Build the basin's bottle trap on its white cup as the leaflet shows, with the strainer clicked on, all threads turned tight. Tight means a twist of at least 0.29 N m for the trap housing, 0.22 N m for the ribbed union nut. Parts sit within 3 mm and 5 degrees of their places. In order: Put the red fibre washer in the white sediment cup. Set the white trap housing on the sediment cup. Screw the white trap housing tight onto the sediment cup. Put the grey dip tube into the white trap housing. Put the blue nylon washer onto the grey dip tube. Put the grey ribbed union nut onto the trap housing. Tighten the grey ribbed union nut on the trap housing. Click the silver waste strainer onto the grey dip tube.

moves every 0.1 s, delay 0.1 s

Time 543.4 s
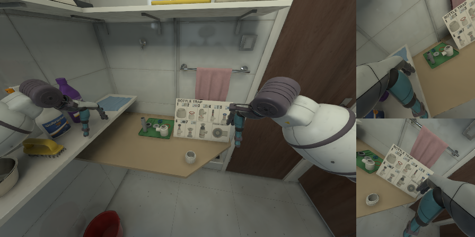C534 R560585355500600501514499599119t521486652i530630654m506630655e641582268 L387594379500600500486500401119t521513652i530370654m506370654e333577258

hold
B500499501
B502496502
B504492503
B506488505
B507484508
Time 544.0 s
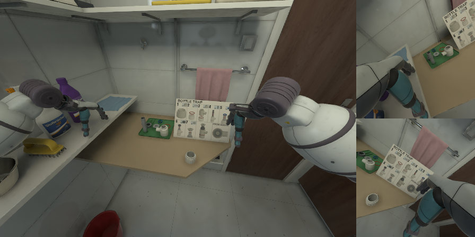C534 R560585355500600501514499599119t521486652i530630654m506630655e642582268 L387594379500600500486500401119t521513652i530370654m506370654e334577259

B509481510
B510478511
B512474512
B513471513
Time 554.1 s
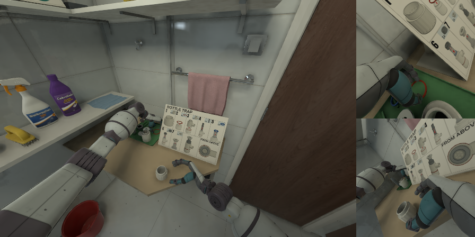C534 R492650345406531512513500599084t521506654i530611655m506610655e610641222 L454656440500600499414500449043t521474653i534415655m509407654e407601321

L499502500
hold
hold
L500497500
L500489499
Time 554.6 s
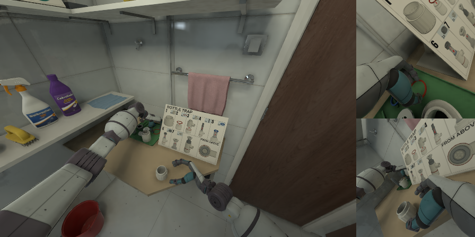C534 R492650345406531512513500599084t521506654i530611655m506610655e610641222 L454656440500600500414500449042t521473653i534413655m509408655e407601321

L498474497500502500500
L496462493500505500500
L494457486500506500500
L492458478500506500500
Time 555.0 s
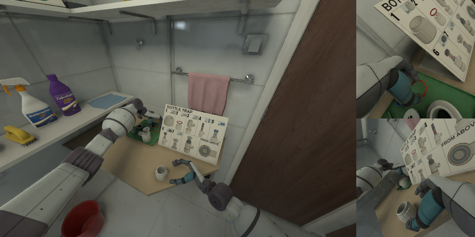C534 R492649345405530512512500599084t521506654i530611655m506610655e610641221 L453646438500600500412500452042t521473653i534413655m509408655e404599321

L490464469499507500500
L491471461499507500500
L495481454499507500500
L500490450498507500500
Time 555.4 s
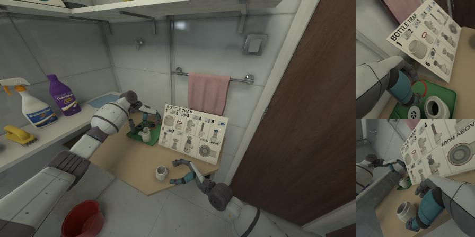C534 R492650345405530512512500599084t521506654i530611655m506610655e610641222 L449629424499600501408500461042t521473653i534413655m509408655e388600312

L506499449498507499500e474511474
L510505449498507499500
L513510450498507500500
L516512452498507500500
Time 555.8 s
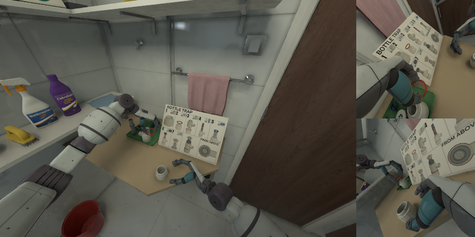C534 R492650345405530512512500599084t521506654i530611655m506610655e610641222 L451629405499600501405500470042t521473653i534413655m509408655e380604304

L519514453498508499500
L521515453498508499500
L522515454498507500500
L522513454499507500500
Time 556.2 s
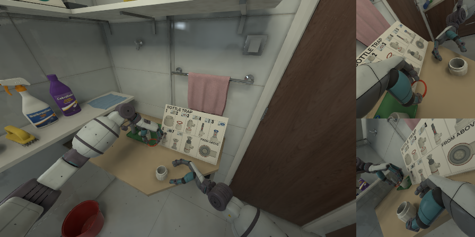C534 R492650345405530512512500599084t521506654i530611655m506610655e610641222 L458634385499600501402499480042t521473653i534413655m509408655e374610294

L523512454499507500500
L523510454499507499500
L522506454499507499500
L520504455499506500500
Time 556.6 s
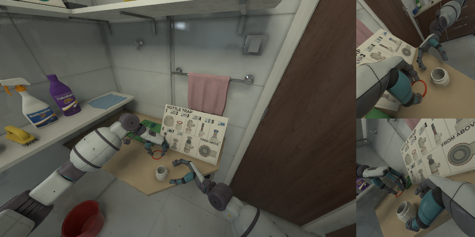C534 R492650345405530512512500599084t521506654i530611655m506610655e610641222 L468639363499600501400499491042t521473653i534413655m509408655e371615284

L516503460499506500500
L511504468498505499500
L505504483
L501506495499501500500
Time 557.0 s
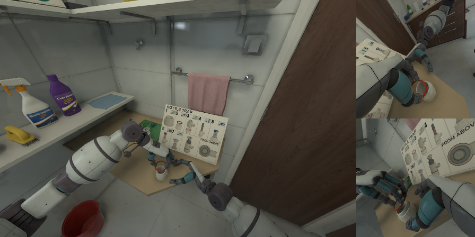C534 R492650345405530512512500599084t521506654i530611655m506610655e610641222 L474640349499600501400499498042t521473653i534413655m509408655e369617280

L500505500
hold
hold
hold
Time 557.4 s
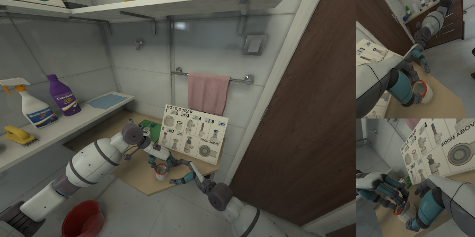C534 R492650345406531512513500599084t521506654i530611655m506610655e610641222 L474642347499600500400499499042t521473653i534413655m509408655e369617279

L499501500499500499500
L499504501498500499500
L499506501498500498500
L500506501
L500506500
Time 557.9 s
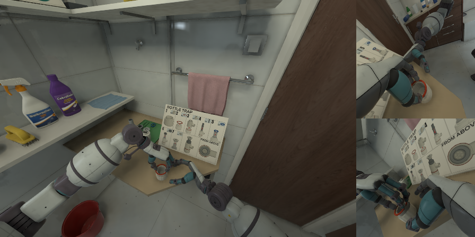C534 R492650345406531512513500599084t521506654i530611655m506610655e610641222 L474643348500600498400500499042t521473653i534413655m509408655e369618279

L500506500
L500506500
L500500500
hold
